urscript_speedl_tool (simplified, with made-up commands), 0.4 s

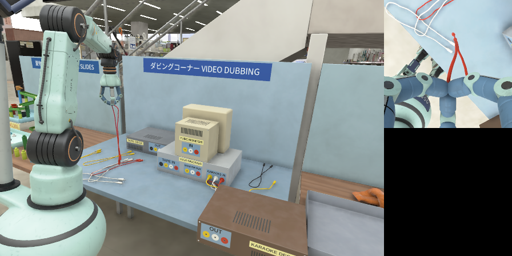R -383 233 1101, -1 100 0, 100 1 -8, 0, tips 0 -8 133, 7 4 133, -8 4 134. Base. Camera 622, 1 29 96, 100 -4 0

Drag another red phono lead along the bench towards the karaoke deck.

speedl(in_tool([-0.107, 0.215, 0.043, 0.00, -0.01, -0.51]), a=5)
rq_move(255)
set_thumb([0.000, 0.000, 0.000])
set_index([0.000, 0.000, 0.000])
set_middle([0.000, 0.000, 0.000])
set_base([0.000, 0.000, 0.000])
